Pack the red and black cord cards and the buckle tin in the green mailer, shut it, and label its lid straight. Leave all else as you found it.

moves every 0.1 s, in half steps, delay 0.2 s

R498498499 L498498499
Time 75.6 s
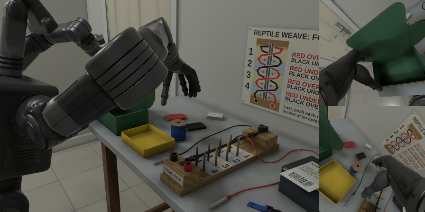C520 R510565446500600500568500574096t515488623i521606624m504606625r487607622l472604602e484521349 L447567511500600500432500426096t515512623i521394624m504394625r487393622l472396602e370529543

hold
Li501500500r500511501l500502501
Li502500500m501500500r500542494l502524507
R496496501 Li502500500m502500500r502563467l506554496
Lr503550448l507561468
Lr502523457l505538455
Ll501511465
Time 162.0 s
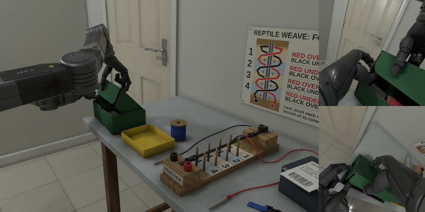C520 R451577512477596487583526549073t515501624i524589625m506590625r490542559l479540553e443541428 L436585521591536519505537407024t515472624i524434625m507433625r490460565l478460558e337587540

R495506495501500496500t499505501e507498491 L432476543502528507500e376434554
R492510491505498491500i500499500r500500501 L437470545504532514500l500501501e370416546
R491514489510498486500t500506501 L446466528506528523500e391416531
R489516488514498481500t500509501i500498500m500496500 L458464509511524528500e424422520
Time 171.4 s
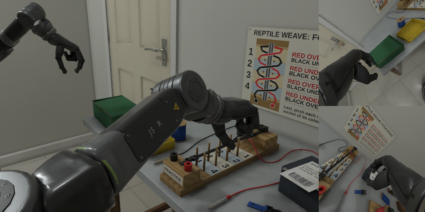C520 R542569381538590520572458555026t515526624i524567625m506568625r490540566l479539560e460549297 L414554500500600500408500461028t515474624i524432625m507431625r490460566l479461560e330538530

R581518477509506484500
R558510485508504486500
R529504492
hold
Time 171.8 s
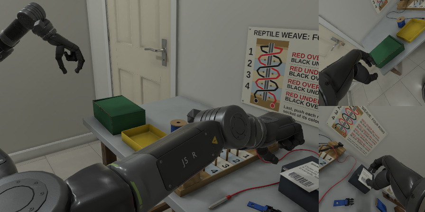C520 R563574375550583524568445549026t515526624i524567625m506568625r490540566l479539560e463552301 L414554500500600501408500461028t515474624i524432625m507431625r490460566l479461560e331538530

hold
hold
hold
hold
hold
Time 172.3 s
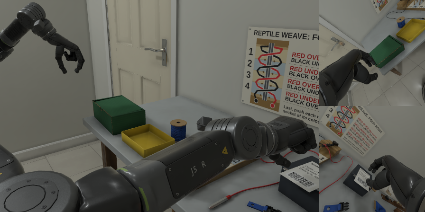C520 R567574374553581526566442548026t515526624i524567625m506568625r490540566l479539560e464553302 L414554500500600501408500461028t515474624i524432625m507431625r490460566l479461560e331538530

R498496501
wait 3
R500512500
R502528499
R505542497
R505544495
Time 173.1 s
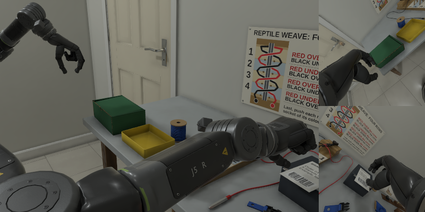C520 R567576374553581526566442548026t515526624i524567625m506568625r490540566l479539560e465553302 L414554500500600500408500461028t515474624i524432625m507431625r490460566l479461560e331538530

R505546497
R507544498
R512532503
R519518505
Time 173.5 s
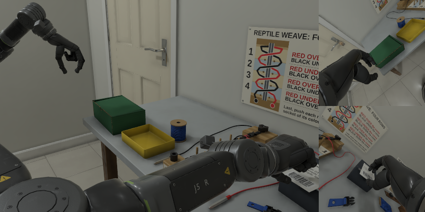C520 R569586374553581526566442548026t515526624i524567625m506568625r490540566l479539560e465556303 L414554500500600500408500461028t515474624i524432625m507431625r490460566l479461560e331538530

R522500510
R520490510
R510480507
R502478501
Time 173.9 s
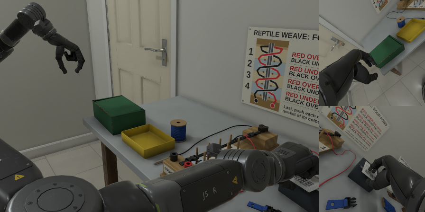C520 R573589375553581526566442548026t515526624i524567625m506568625r490540566l479539560e467557306 L414554500500600500408500461028t515474624i524432625m507431625r490460566l479461560e331538530

R498482499
hold
hold
Rt500502500i500497500m500497500
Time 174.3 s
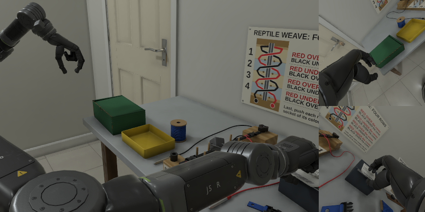C520 R574586376553581526566442548026t515526624i524567625m506568625r490540566l479539560e469557308 L414554500500600501408500461028t515474624i524432625m507431625r490460566l479461560e331538530

Rt500505500i500495500m500495500
Ri500495500m500495500
Rt500504500i500495500m500495500
Rt500503500i500495500m500495500
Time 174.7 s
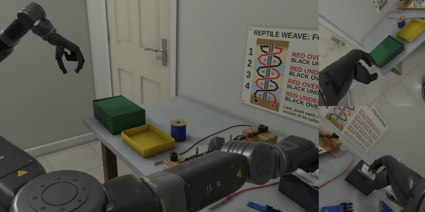C520 R574586376553581526566442548019t515529624i524563625m506564625r490540566l479539560e469557308 L414554500500600500408500461028t515474624i524432625m507431625r490460566l479461560e331538530

Rt500503500i500495500m500495500
Rt500504500i500495500m500495500
Rt500504500i500495500m500495500
Rt500504500i500494500m500495500
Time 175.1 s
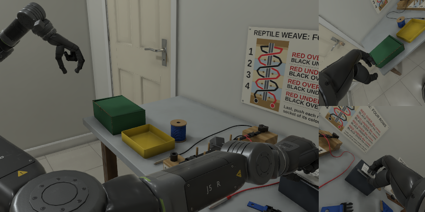C520 R574586376553581526566442548009t515533624i524558626m506558626r490540566l479539560e469557308 L414554500500600500408500461028t515474624i524432625m507431625r490460566l479461560e331538530

Rt500504500i500495500m500495500
Rt500504500
Rt500505500i499499499
Rt500503500i499498499
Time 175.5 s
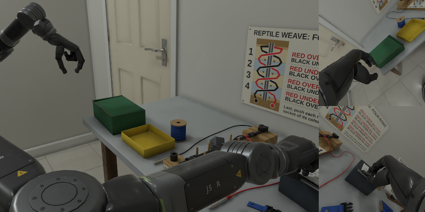C520 R574586376553581526566442547001t515537625i524553626m506552626r490540566l479539560e469557308 L414554500500600501408500461028t515474624i524432625m507431625r490460566l479461560e331538530

Rt500506498i499494498m500497498l500500499
Rt501511496i498490497m499494497r500500497l500500497
Rt501515494i497489496m499493496l501500497
R500490500r500500497
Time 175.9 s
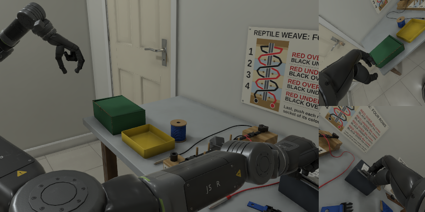C520 R574586376553581526566442547000t515538625i524553626m506551625r490540566l479539559e469557308 L414554500500600500408500461028t515474624i524432625m507431625r490460566l479461560e331538530

R503474503r500500497l501501497
R505458504
R507450504r500500497l500500498
R507446504r500500497l500500498e506480508
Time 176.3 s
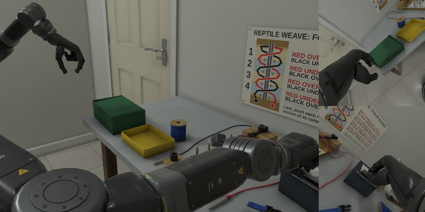C520 R575583376553581526566442547000t515539624i524551626m506549625r490540562l479540555e469556308 L414554500499600500408500461028t515474624i524432625m507431625r490460566l479461560e331538530

R505440505i498492497l500500498
R501432502
R496426501r499501498l500501499
R486424506501496498500
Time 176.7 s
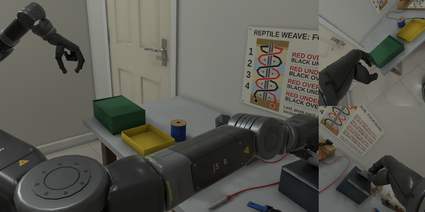C520 R577571377553581526566442548000t515540624i524551626m506550625r491540558l479540553e471552310 L414554500500600501408500461028t515474624i524432625m507431625r490460566l479461560e330537529

R466430517502488499500
R443450532504478499500r500502499l500501499
R420468546507470498500
R407484557507464496500
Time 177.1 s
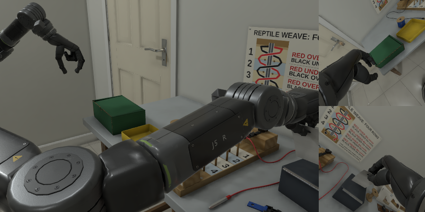C520 R573559379552580529563441550000t515540624i524551626m506550625r490541557l479541552e470550309 L414554500499600500408500461028t515474624i524432625m507431625r490460566l479461560e330538530

R402488559507460496500
R401490561509460496500
R400490561509460496500
R401490561509460498500e491504489
